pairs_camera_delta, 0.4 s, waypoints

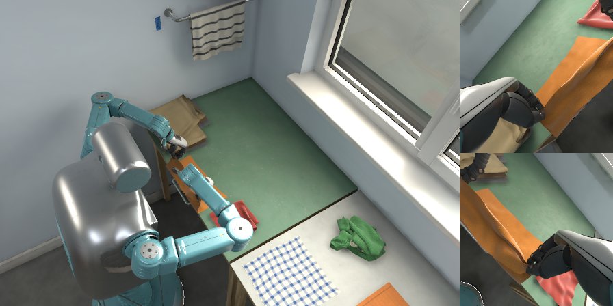R -122 181 1557, -23 73 65, 74 -31 60, 0, tips 15 37 126, 23 50 126, 4 51 126. L -245 15 1690, -26 68 68, -86 15 -48, 0, tips 15 -40 123, 21 -54 125, 4 -53 124. Base. Camera 2218, 3 -62 -78

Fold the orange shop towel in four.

R: position x=+30 y=-51 z=-35 rotation rx=+2.3 ry=+2.4 rz=-1.9 thumb thumb_x=+1 thumb_y=+18 thumb_z=-6 index index_x=-3 index_y=-11 index_z=-5 middle middle_x=+0 middle_y=-6 middle_z=-3 | L: position x=+31 y=-47 z=-30 rotation rx=+1.7 ry=+2.8 rz=-2.1 thumb thumb_x=+1 thumb_y=-5 thumb_z=-2 index index_x=+0 index_y=+4 index_z=-1 middle middle_x=+0 middle_y=+0 middle_z=+0 | base forward=+0 left=+0 turn_left=+0.0
